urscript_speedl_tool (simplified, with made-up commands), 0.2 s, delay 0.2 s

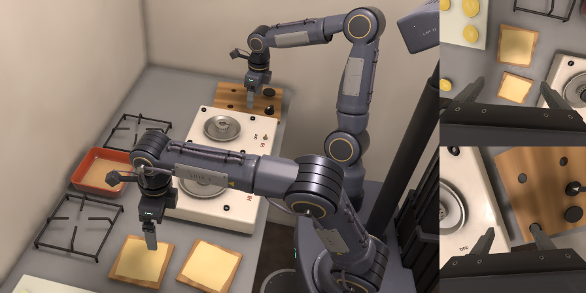R 148 900 1202, 0 100 -1, 41 1 91, 72. L -111 818 610, 0 100 0, 14 0 99, 110. Base. Camera 1008, 2 68 73, 100 -3 0

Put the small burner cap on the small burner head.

right: speedl(in_tool([-0.019, 0.296, 0.038, 0.01, 0.04, -0.18]), a=5)
right: rq_move(87)
left: speedl(in_tool([0.000, 0.000, 0.000, 0.00, 0.00, 0.00]), a=5)
left: rq_move(0)
set_base([0.000, 0.000, 0.00])
